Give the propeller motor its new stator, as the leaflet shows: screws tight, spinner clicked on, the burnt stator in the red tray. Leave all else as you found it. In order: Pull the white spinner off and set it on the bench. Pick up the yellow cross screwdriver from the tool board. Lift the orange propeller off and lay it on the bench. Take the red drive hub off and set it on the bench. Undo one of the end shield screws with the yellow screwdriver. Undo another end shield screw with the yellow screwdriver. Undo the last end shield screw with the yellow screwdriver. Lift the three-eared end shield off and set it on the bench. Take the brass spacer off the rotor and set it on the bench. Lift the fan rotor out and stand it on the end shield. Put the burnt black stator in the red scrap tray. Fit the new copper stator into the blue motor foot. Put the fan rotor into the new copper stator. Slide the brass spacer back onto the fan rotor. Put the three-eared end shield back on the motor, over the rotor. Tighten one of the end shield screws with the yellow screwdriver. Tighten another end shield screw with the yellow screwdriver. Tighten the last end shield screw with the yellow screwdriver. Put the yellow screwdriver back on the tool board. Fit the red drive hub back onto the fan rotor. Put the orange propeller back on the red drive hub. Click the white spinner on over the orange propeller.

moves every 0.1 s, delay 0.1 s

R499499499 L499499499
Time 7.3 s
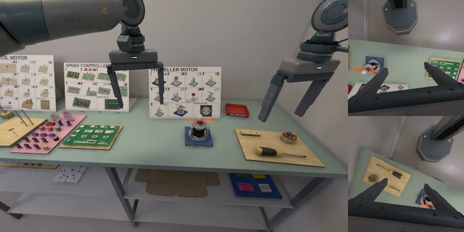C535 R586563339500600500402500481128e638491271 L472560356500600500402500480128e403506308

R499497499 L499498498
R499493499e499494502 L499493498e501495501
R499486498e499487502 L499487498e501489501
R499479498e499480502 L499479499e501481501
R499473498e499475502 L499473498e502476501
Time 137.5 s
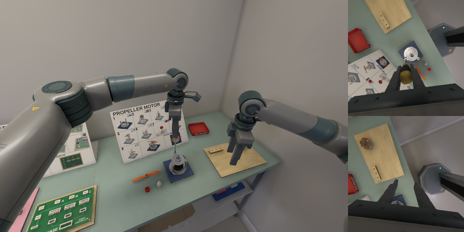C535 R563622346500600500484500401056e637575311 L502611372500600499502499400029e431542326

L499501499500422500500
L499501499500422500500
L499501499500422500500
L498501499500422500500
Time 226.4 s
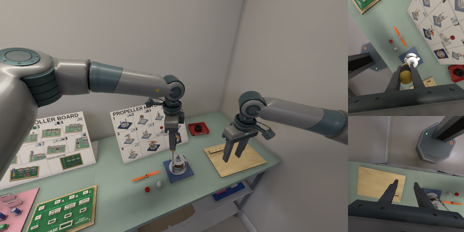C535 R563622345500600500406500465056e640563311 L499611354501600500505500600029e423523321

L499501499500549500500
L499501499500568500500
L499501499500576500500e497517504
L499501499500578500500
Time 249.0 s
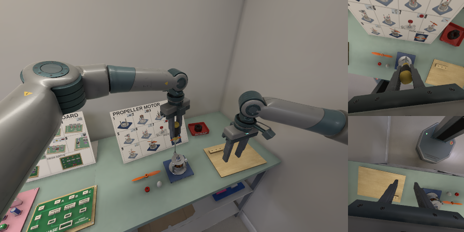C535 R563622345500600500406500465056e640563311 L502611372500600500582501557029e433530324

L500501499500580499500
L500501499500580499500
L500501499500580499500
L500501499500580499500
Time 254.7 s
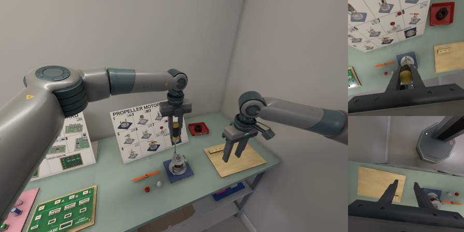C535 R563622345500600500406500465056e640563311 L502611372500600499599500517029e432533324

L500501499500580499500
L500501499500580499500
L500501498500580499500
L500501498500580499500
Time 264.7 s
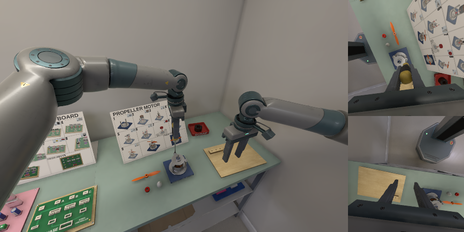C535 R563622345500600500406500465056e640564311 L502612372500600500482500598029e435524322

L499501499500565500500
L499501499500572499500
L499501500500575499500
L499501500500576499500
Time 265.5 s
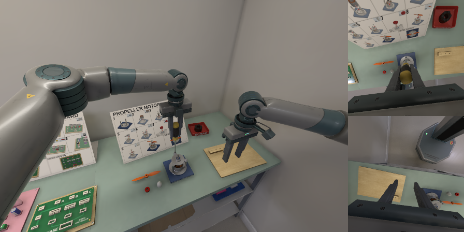C535 R563622345500600500406500465056e640564311 L502612372499600499597501525029e433532324

L500501499500576499500
L500501499500576499500
L500501498500576499500
L500501498500576499500
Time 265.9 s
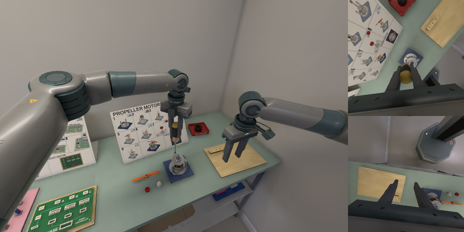C535 R563622345500600500406500465056e640564311 L502612372499600499584500446029e432536325

L500501498500577499500
L500501498500574498500
L500501498500555499500
L500501498500533499500
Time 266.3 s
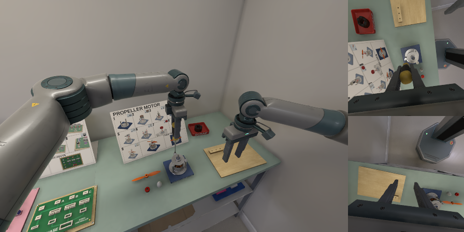C535 R563622345500600500406500465056e640564311 L502612372499600500520500402029e432539325

hold
hold
hold
hold
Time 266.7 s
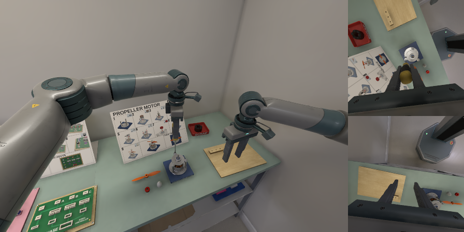C535 R563622345500600500406500465056e640564311 L502612372499600500503500400029e432540326

hold
L500497499500499499500
L500493499500492499500
L500487499500471499500e502490498
L501483498501450499500e503483497
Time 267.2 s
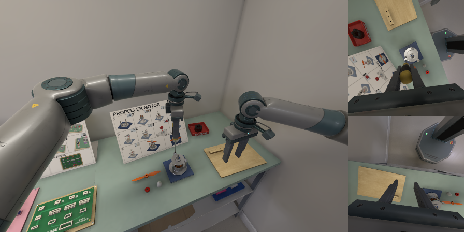C535 R563622345500600500406500465056e640563310 L503611371499600499508499400029e432540325

L505486493501437500500e506484497
L511491488500434500500e510487498
L516496484500435500500
L519498483500435500500
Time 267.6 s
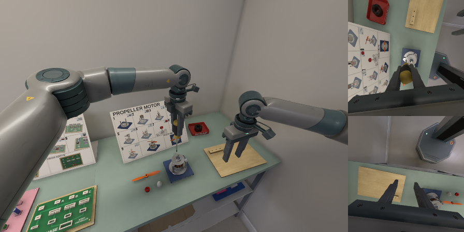C535 R563622345500600500406500465056e640563311 L505607370500600500567500426029e433534325

L520499482500436500500
L520499481500436500500
L520498481500436500500
L519499482500435500500
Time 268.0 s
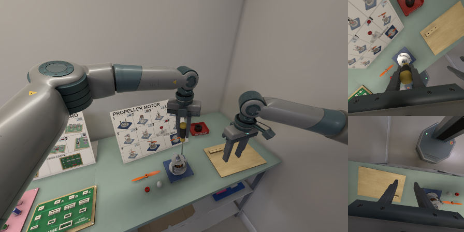C535 R563622345500600500406500465056e639563310 L511607364500600500599500488029e436530324

L514499486500431500500
L507499492500427500500
L501500495500424500500
L499500497500423500500
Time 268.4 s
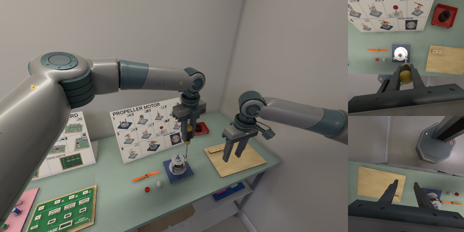C535 R563622345500600500406500465056e639563311 L516607361500600500580500560029e440526323

L499500497500422500500
L499500498500426500500
L499500498500446500500
L499499498500469500500
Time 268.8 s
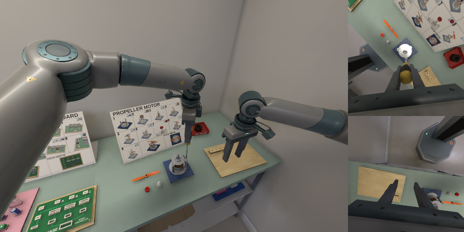C535 R563622345500600500406500465056e639563311 L516608360500600500508500600029e442520321

hold
hold
hold
hold
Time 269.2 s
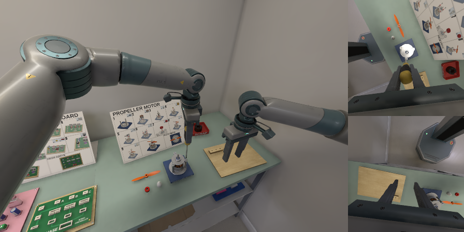C535 R563622345500600500406500465056e639563311 L516608360500600500490500600029e443518320

hold
L499502499500494500500
L498505499500490500500
L498508499500490500500
L498509499
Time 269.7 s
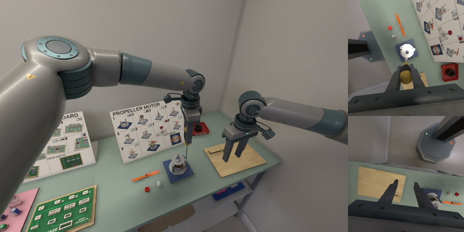C535 R563622345500600500406500465056e639563311 L516609360500600500484500599029e443519320

L499507498
hold
hold
hold
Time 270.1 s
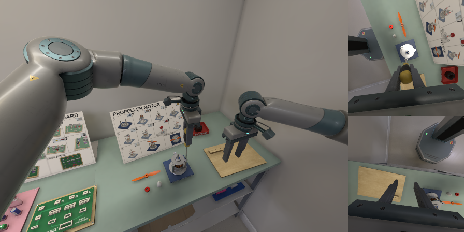C535 R563622345500600500406500465056e639563311 L516611360501600500480500598029e443519321

L499502499500523500500
L499502499500546500500
L499502499500564500500
L499502499500571500500
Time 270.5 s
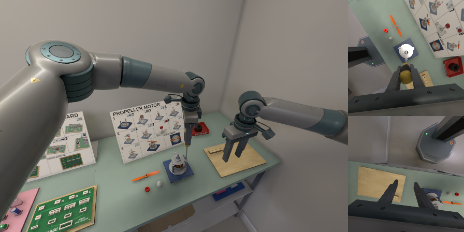C535 R563622345500600500406500465056e639563311 L516611361500600500508500600029e443521321

L499502500500573500500
L499502500500574500500e497518505
L499502500500575499500
L499502499500575499500
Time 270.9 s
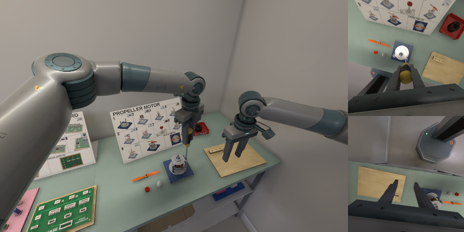C535 R563622345500600500406500465056e639563311 L516611361500600499577501564029e441526323

L499502499500575499500
L499502499501575499500
L499502499501575500500
L499502499500575500500
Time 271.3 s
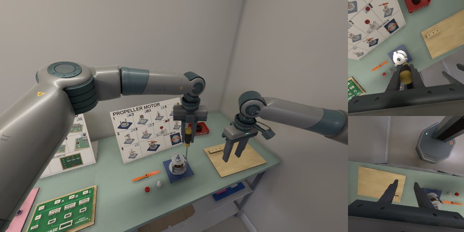C535 R563622345500600500406500465056e639563311 L516611361500600499599500487029e440531324

L500502499500575500500
L499502499500575500500
L499502499500575499500
L499501499500575499500
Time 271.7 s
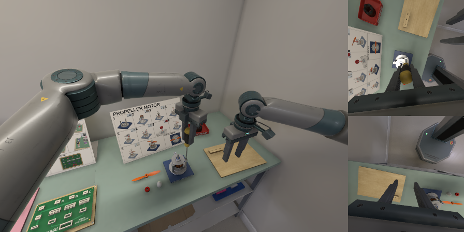C535 R563622345500600500406500465056e639563311 L516611361499600500557500418029e439535325

L499502499500575499500
L499502499500575499500
L499501498500575500500
L499501498500575499500e498508501
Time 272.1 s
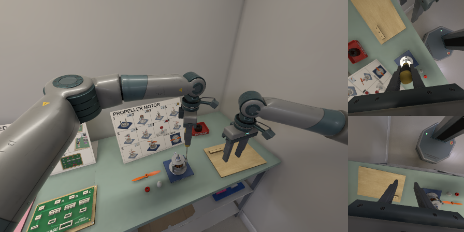C535 R563622345500600500406500465056e640563311 L516611361499600500479500402029e439538326

L499501498500575499500
L499502498500575499500
L499501498500575500500
L499501498500571500500
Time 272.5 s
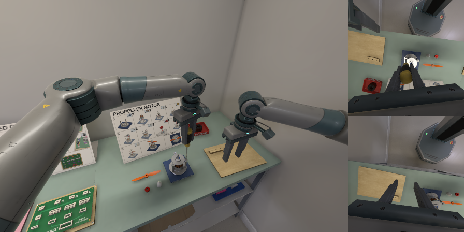C535 R563622345500600500406500465056e640563311 L516611360500600500414500449029e438540326

L499498499500552500500
L499495499500526500500
L499495499500490499500
L499495499500459499500
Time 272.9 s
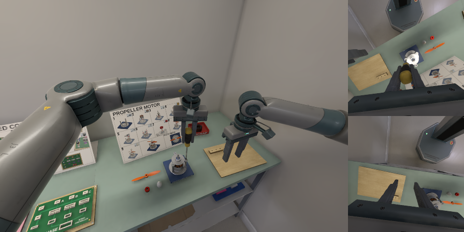C535 R563622345500600500406500465056e639563310 L516610360500600500400500498029e438542326

L499497498500439500500
L499498499500430500500
L500498499500426500500
L500498499500423500500
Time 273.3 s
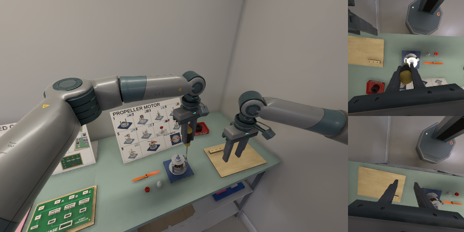C535 R563622345500600500406500465056e640563311 L516610360500600500421500439029e438540326

L500498499500422500500e504490498
L499499499500422500500
L499499499501422500500
L499498499501421500500
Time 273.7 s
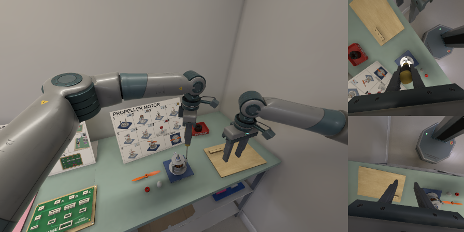C535 R563622345500600500406500465056e639563311 L516610360500600500495500400029e439537325

L499499499501421500500
L499498499500421500500
L498499499500421500500
L498498499500421499500
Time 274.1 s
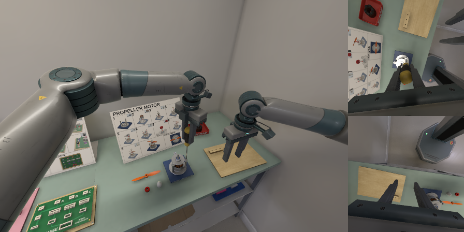C535 R563622345500600500406500465056e639563311 L516610361499600500573500432029e439534325

L498499499500421500500e505487497
L498498499500421500500
L499498498500422500500
L499499498500422500500
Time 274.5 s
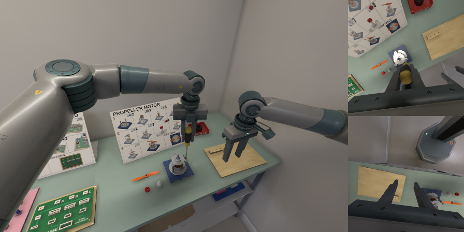C535 R563622345500600500406500465056e640563311 L516610361500600499599500513029e440530324

L499499498500421500500
L498499498500421500500
L499498498500421500500
L499499498500423501500
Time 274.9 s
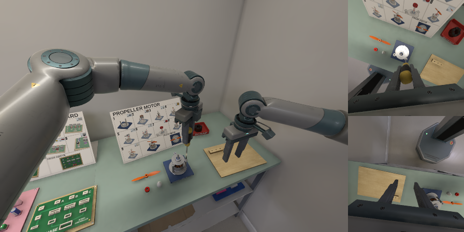C535 R563622345500600500406500465056e639563311 L516610361500600500554500584029e441524322

L499501498500441500500
L499504498500464500500
L499504498
hold
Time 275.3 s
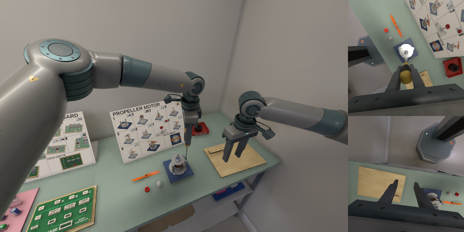C535 R563622345500600500406500465056e639563311 L516611360500600500496500600029e443520321

hold
hold
hold
L499501499500525500500
